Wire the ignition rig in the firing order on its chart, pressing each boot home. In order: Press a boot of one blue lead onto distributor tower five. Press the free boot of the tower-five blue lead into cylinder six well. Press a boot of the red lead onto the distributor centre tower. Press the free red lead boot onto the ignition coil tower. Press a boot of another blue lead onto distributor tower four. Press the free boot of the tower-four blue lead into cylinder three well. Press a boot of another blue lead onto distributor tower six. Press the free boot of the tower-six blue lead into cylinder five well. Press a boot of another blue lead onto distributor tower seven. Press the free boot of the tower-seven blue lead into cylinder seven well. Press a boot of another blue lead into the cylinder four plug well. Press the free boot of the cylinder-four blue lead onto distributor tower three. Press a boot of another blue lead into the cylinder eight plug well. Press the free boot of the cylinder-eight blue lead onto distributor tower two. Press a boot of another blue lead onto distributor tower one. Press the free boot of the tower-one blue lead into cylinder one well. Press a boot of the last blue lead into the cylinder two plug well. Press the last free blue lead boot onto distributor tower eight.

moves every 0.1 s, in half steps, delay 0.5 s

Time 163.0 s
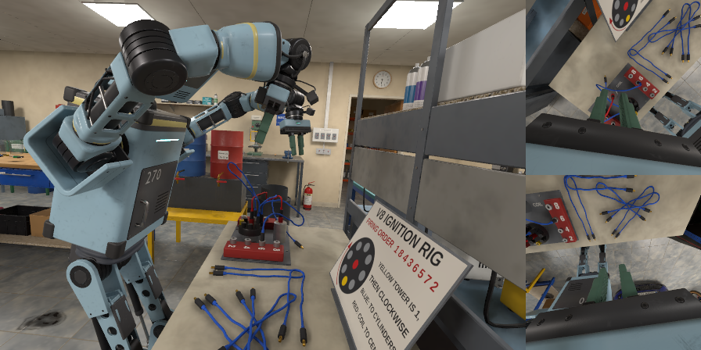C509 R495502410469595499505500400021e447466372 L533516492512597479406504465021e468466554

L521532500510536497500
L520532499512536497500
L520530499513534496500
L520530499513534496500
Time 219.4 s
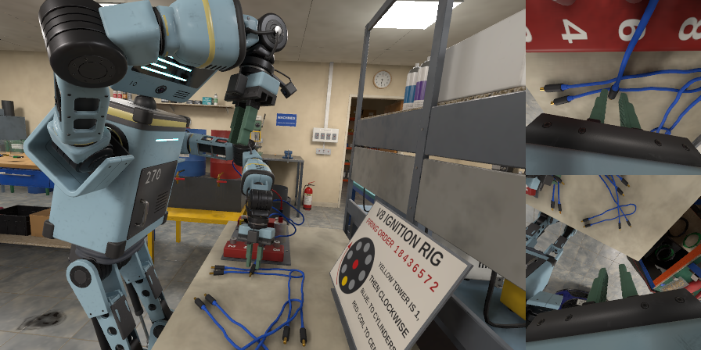C509 R485502379480597483564500423021e429467353 L495605443494598482595500468021e481517521

hold
hold
hold
hold
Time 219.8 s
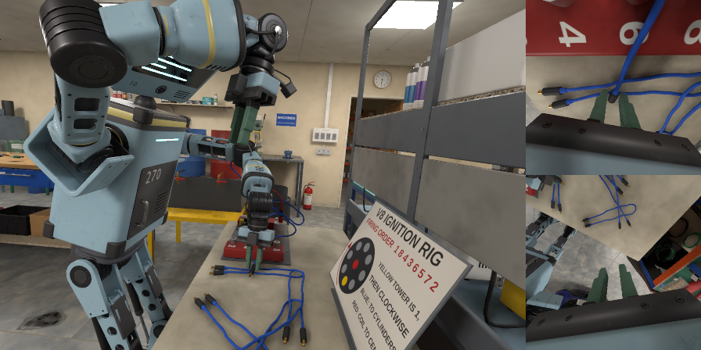C509 R485502379480597483564500423021e429467353 L495606443494598482595500468021e481518521

hold
hold
L502472501
L505442503501498498500
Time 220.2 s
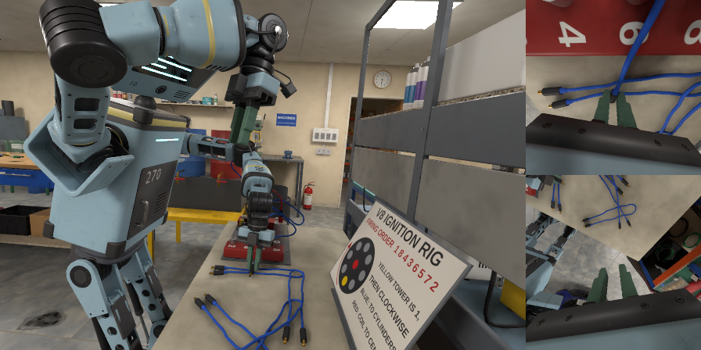C509 R485502379480597483564500423021e429467353 L495606444494598482595500468013e481518521

L505422503504494499500e504440507
L503418503506494500500
L505414505506494498500
L508414508504492499500
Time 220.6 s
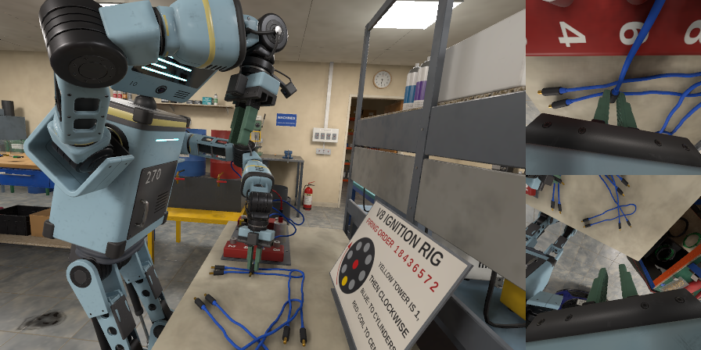C509 R485502379480597483564500423021e429467353 L495606444493598482595500468013e481518521

L513424515505488503500
L517438522505484505500
L518454522505480505500
L517466518506474507500
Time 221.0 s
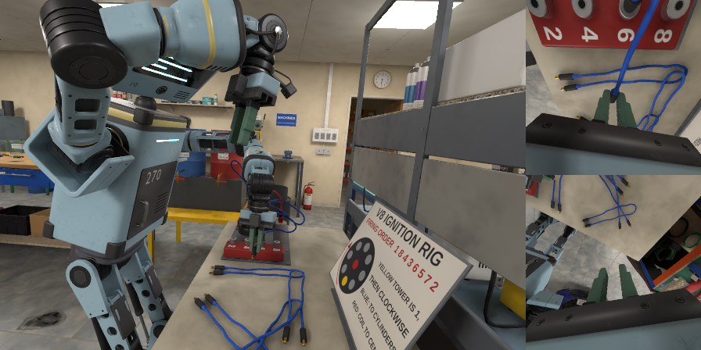C509 R485502379480597483564500423021e429467353 L496588445496599485596500471013e482507522

L516472514507472509500
L517472516507472509500
L515472517507472509500
L515472517505472509500
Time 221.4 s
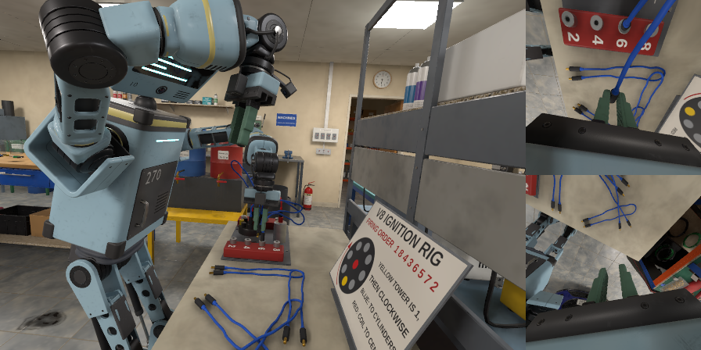C509 R485502379480597483564500423021e429467353 L499573448496599488598502482013e481497526

L515474517505472509500
L515474517505472509500
L515472517505474509500
L516472519503474510500e495484505
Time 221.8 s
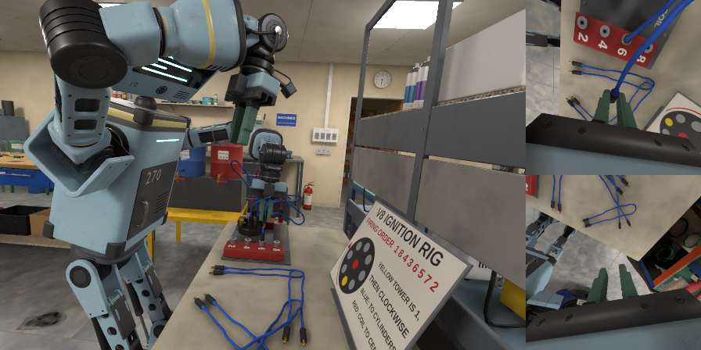C509 R485502379480597483564500423021e429467352 L503566452492599492600509503013e481494527

L515474517502472508500e496486507
L515474517502472508500e498492509
L513476517501472510500e501496510
L518472520501472510500e499492513
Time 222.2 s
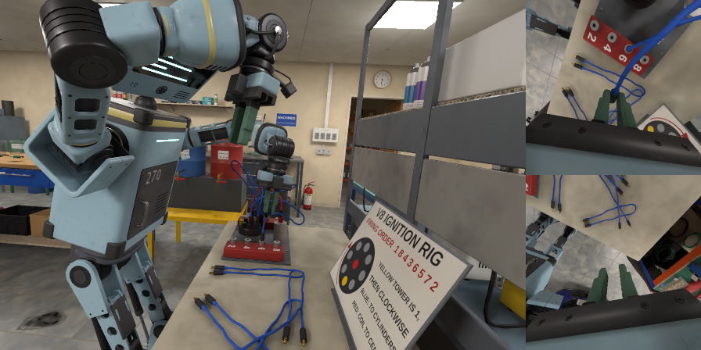C509 R485502379480597483564500423021e429467353 L506560456486599493596515525013e480492528

L523468531500476508500
L526468543500478508500
L527472544502476508500
L524484543503474510500
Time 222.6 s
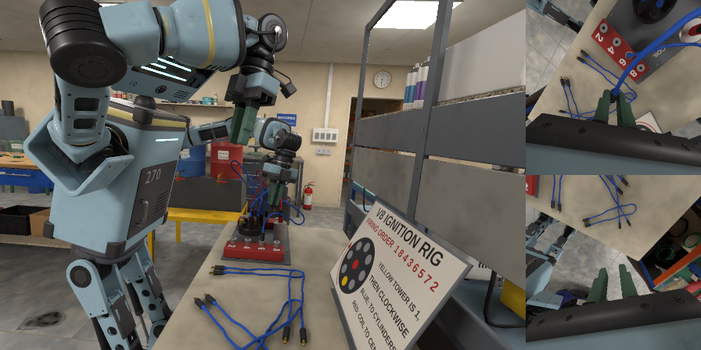C509 R485502379480597483564500423021e429467353 L509554459481598491587521544013e480489530

L521490538503472510500
L518494534503472510500
L515494533502472508500
L515494533502472508500
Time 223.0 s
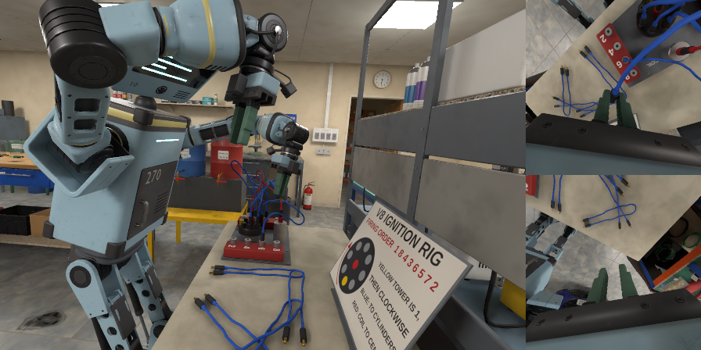C509 R485502379480597483564500423021e429467353 L515547468477596487574527562013e479487535

L515494533500472508500
L515494533501472510500
L515494531499472511500
L517494531498472509500
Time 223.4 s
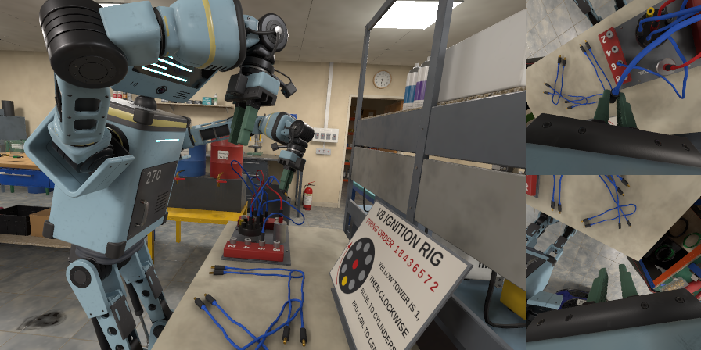C509 R485502379480597483564500423021e429467353 L519545475474595483559530575013e480487539

L517496533498472509500
L515494533498472509500
L515494533498472509500
L515494531498472509500
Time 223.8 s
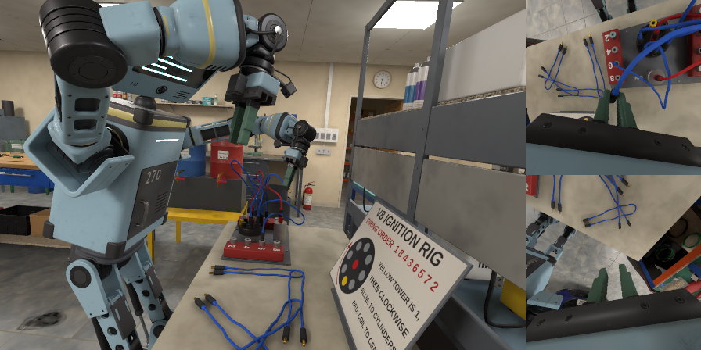C509 R485502379480597483564500423021e429467353 L522544482471593478539533586013e479488544

L515496531498474509500
L517494531496474507500e494498522
L517494531496472507500
L516492535496472507500
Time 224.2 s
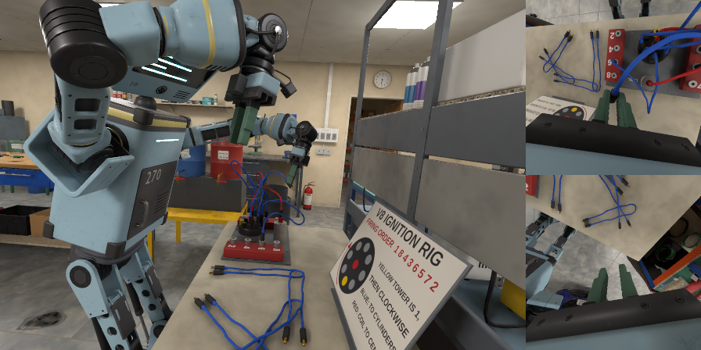C509 R485502379480597483564500423021e429467353 L526543490471591470517536592013e479489550

L516496537496478507500
L518494541497484505500
L504496545497486505500
L489502549496486509500
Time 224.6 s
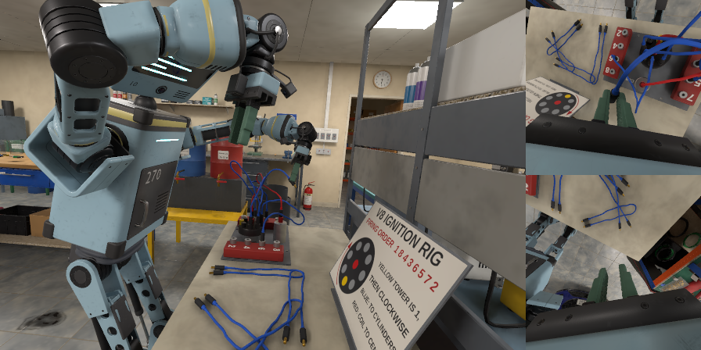C509 R485502379480597483564500423021e429467353 L530541496473588462495539592013e478489555

L485504550494482514500
L486506545493476519500
L485510542491472521500
L486512539491472521500
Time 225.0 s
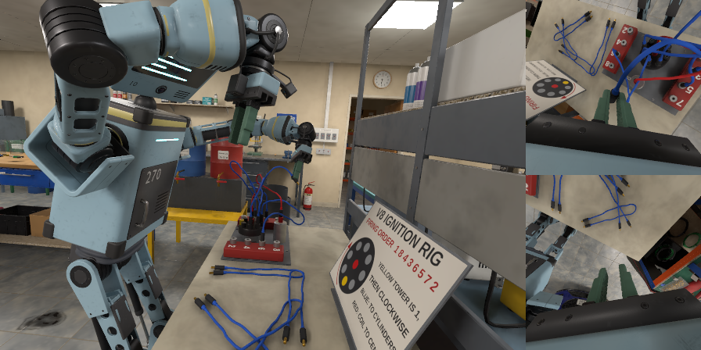C509 R485502379480597483564500423021e429467353 L533540505475586455479540589013e476490561

L488514539493474521500
L488518539493474521500
L487522535494472522500
L489526534494472522500
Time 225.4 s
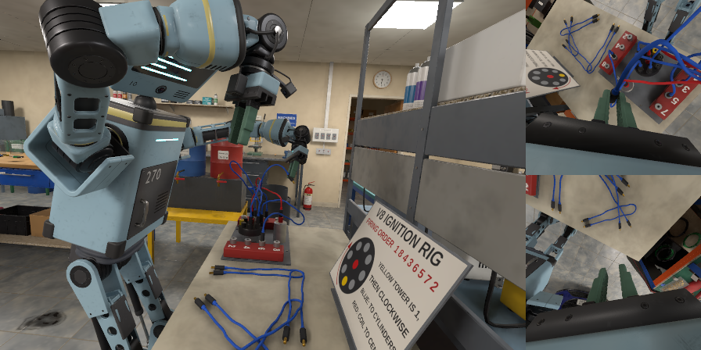C509 R485502379480597483564500423021e429467353 L530541515474581447460541582013e473492571

L490526532496474522500e481512528
L490528532496472522500e481510528
L492530529495472520500
L491532527495474520500
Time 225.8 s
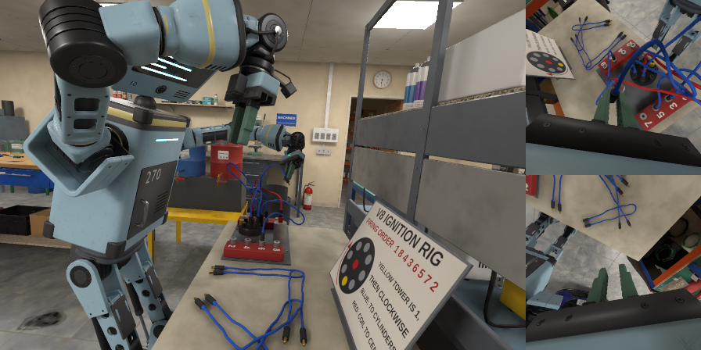C509 R485502379480597483564500423021e429467353 L527545524474573437438537569013e468495580

L492536525498474521500
L495534520498474521500
L496522509497484513500
hold
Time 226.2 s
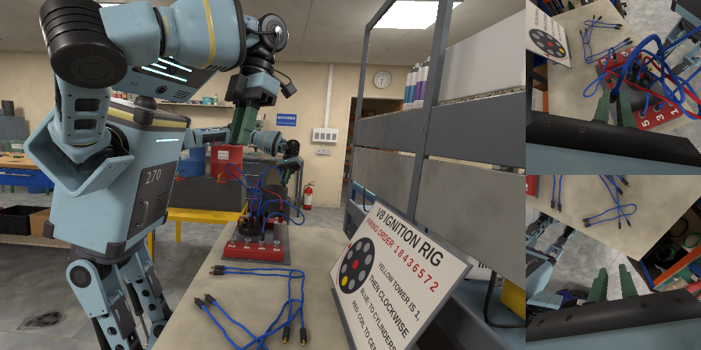C509 R485502379480597483564500423021e429467353 L524551531477566429419527552013e464499587

hold
hold
L498518507500488508500
L495536514499476519500
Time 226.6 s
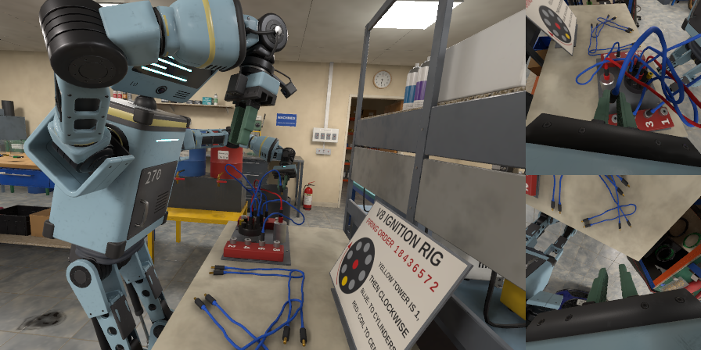C509 R485502379480597483564500423021e429467353 L523558536481561423407514534013e461503592

L494554516497476519500
L495562514498480515500
L498566509499488511500
L500564506
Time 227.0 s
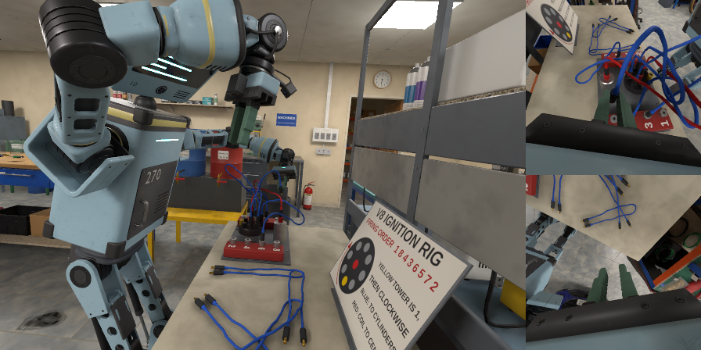C509 R485502379480597483564500423021e429467353 L523559536482561423406514533013e460504593

L499560502
L501550502
L500528500
hold
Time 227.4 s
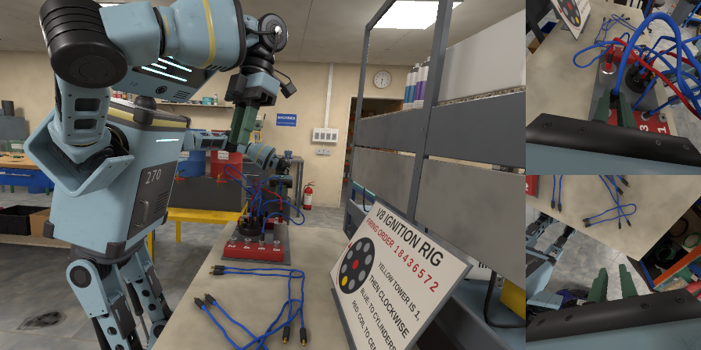C509 R485502379480597483564500423021e429467353 L522571539487558419401501516013e458509595

L500500500
hold
hold
L500510500
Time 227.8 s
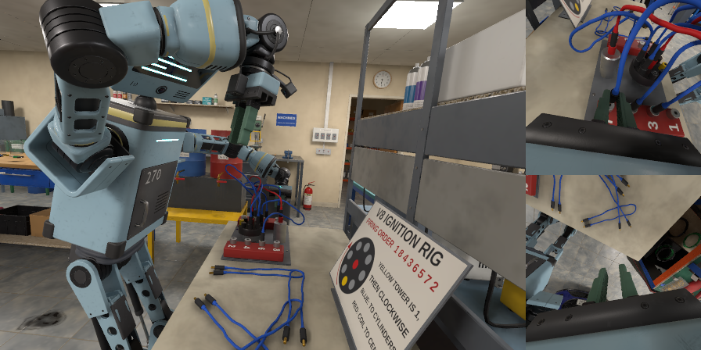C509 R485502379480597483564500423021e429467353 L522583539487557419401500516013e460516593

L500518500
L500522500
L500518500
L498518501502498499500e505502495
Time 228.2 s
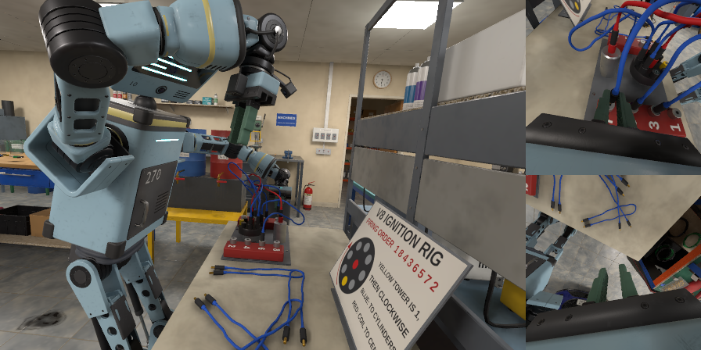C509 R485502379480597483564500423021e429467353 L522583539487558419401500516013e461516592

L500520500e505502495
L500524500
L500526500
L500524500
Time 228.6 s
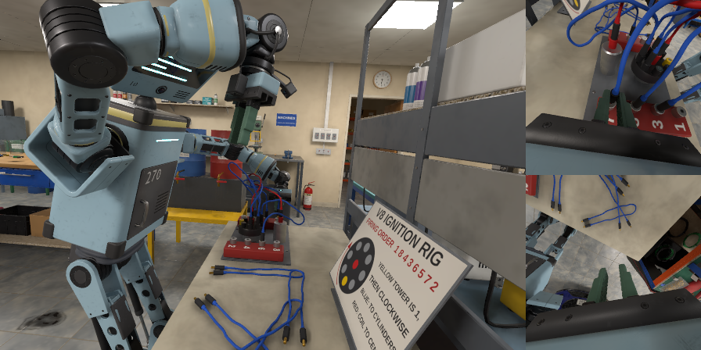C509 R485502379480597483564500423021e429467353 L522587539487557419401500516013e461518591

hold
L498506501
L498498501
hold
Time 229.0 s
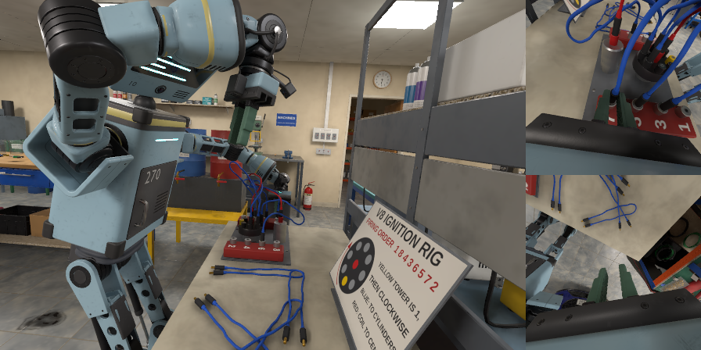C509 R485502379480597483564500423021e429467353 L522590539488557419401500515013e462519590

L500496500
hold
hold
R500528494 L500496500498500501510
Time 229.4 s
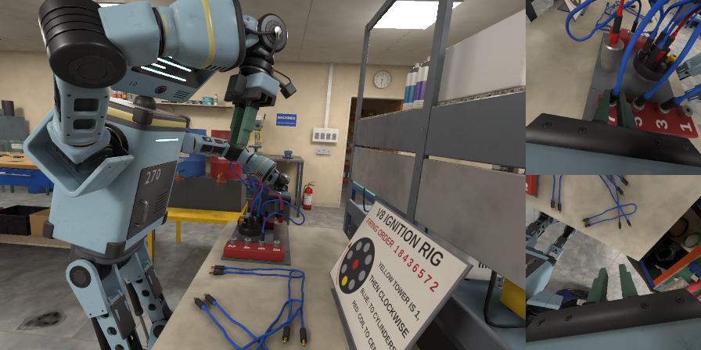C509 R485503379480597483564500423021e429467353 L522590539488558419401500515013e462520590

R499558490497500503500 L499494504498500501508
R500582484494502508500 L503484524
R502594483491504513500e517528493 L504474545500502500500
R502600483488506516500e523526500 L507464554
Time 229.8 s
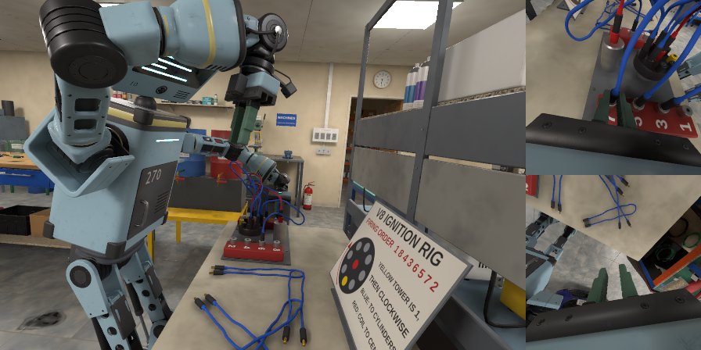C509 R485502379480597483564500423021e429467353 L522590539488558420401500515013e462519591

R502600485488504516500e528532503 L507456556
R502602483488504516500e532538504 L507448554504502501500
R500598484487504514500e533536507 L508434552512502499500
R499598482487504514500e534536511 L506422546520500497500
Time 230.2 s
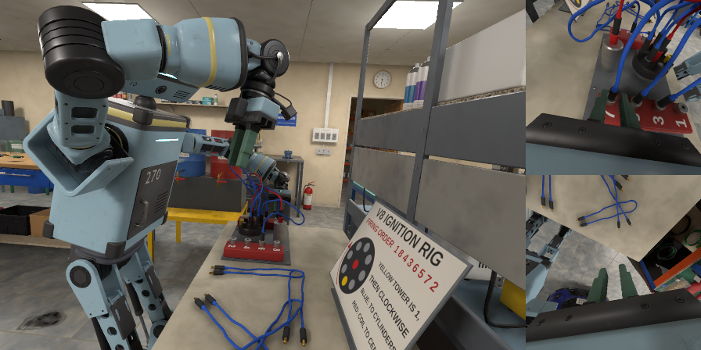C509 R485516376476595480563500423021e430471350 L522587543488558419401500515021e461519591

R499600482488504516500e539542514 L502418539526500497500e475448521
R502600483490506515500e541546520 L502412529526500497500e476448519
R502600483490506515500e541550522 L504412522526500497500e482444509
R502598483490504515500e540554526 L503412510526500495500e485442504
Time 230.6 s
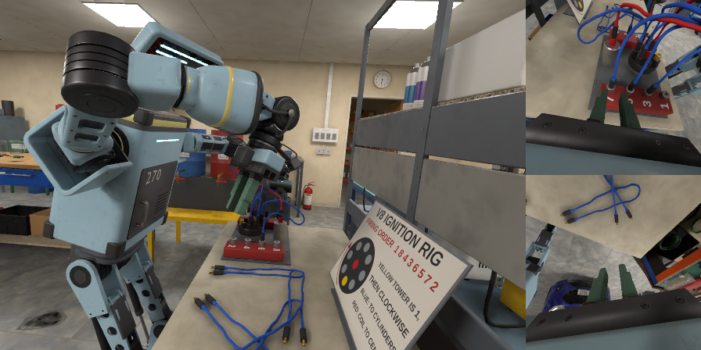C509 R485538373464589473560500420021e436478351 L524577555487560421401500516021e460515593

R499600482490504515500e541560528 L500422500528500496500e488452501
R500598484491502513500e537562529 L499428496532500495500e491460498
R500596485492502510500e531566529 L500434492534502495500e495458491
R501582489e520560519 L499432488532502495500e498450484
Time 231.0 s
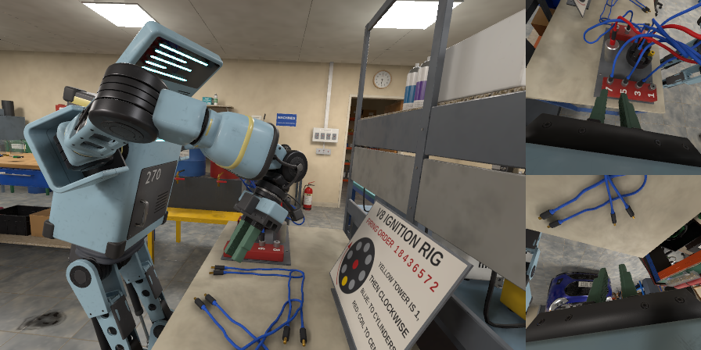C509 R485561369452581467557500418021e445488354 L525558563489574434401500516021e455503597

R498576492499500502500e508562508 L499438488532500495500
R499564496 L499444488526500497500
R499550498 L498452492516500498500
R502526501 L499472496508500498500
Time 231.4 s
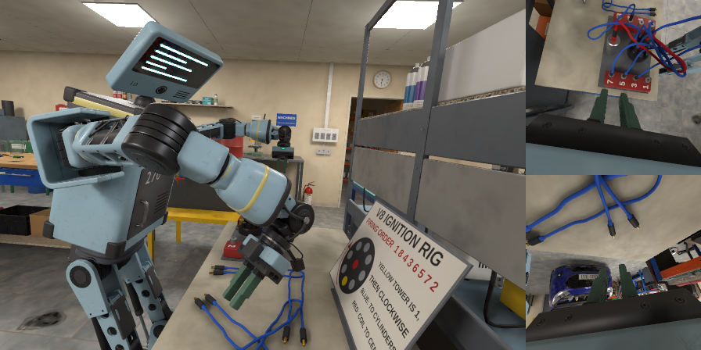C509 R485583365442572462555500417021e454501360 L525541563492588453401500516021e452492598

R501508502 L500492500
hold
hold
R490518488
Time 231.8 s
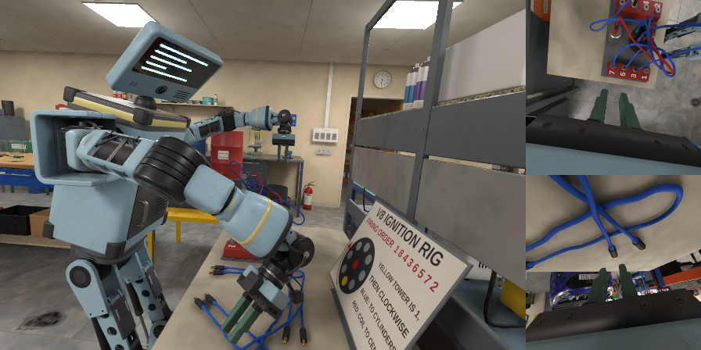C509 R485598364441571462555500416021e457514364 L525527561495596472401500516021e452482594

R482534480498498501500
R485536483e489532491
R494528493
R497516497
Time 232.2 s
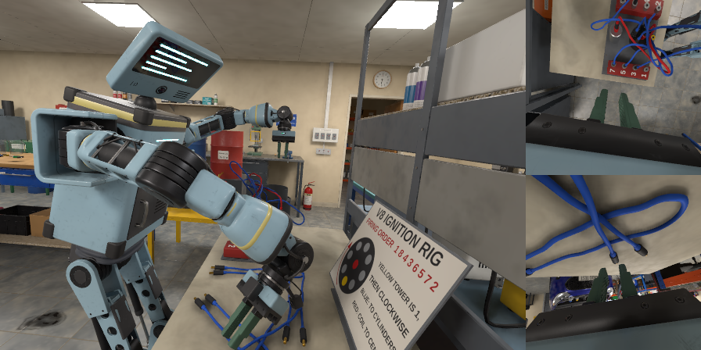C509 R485600364441571462555500416021e457516365 L525525561496597474401500516021e452480593

hold
R500500500
R500502500500500500479
hold
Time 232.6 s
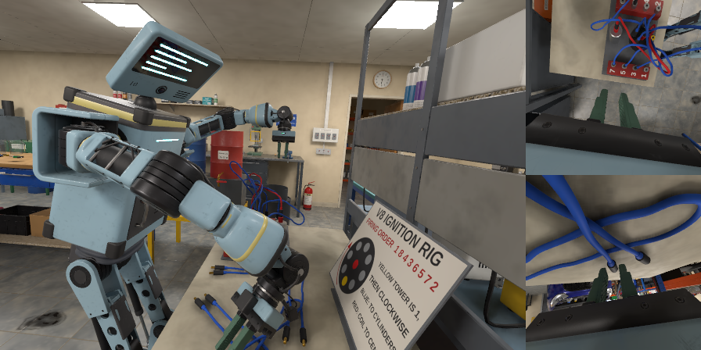C509 R482607361441571461555500417021e456520363 L525525561496597474401500516021e452480593

hold
hold
hold
hold
R505472503501500498500
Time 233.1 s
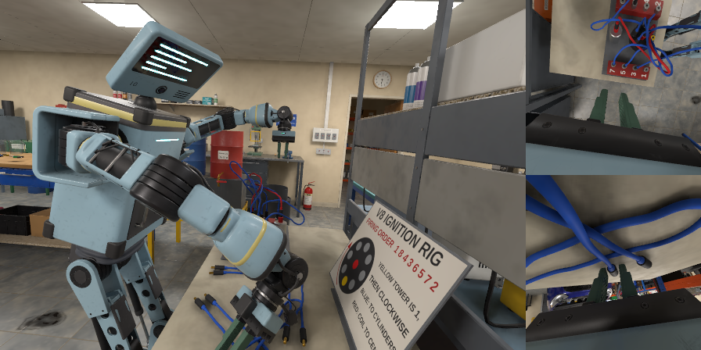C509 R482608361441571460555500417021e456522363 L525525561496597474401500516021e452480593

R512444505505502495500
R517430510506502492500
R518426514506502492500
R522416521507504488500
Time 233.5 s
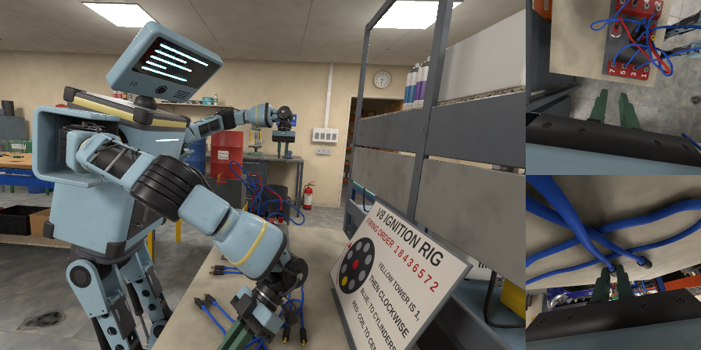C509 R482608361441571460556500417014e456522363 L525525561496597474401500516021e452480593

R528410526510504485500e485442483
R531408531514504477500e480440481
R532410535517506472500e473446476
R532412535519506470500
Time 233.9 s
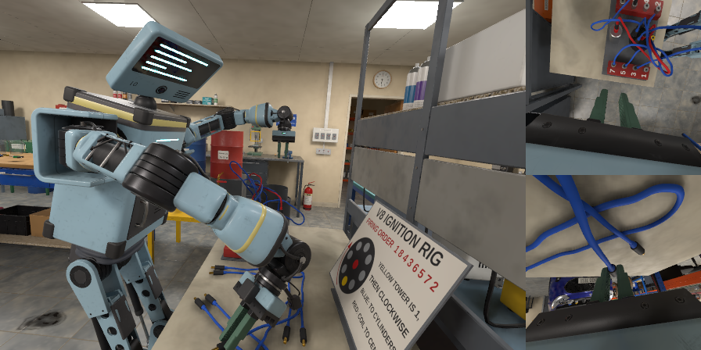C509 R484598362444574463555500416014e454516360 L525525561496597474401500516021e452480593

R532412535518506468500
R532412535518506468500
R532410535519506470500
R532408533517506470500e474464489
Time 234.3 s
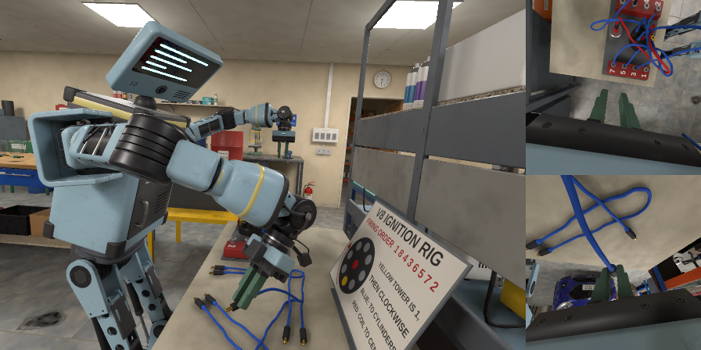C509 R490579367453583470553500415014e450504355 L525525561496597474401500516021e452480593

R529406531515506471500e478460494
R523402529511506478500e484462500
R517402524510506483500e488468503
R512402520511508478500e478470496
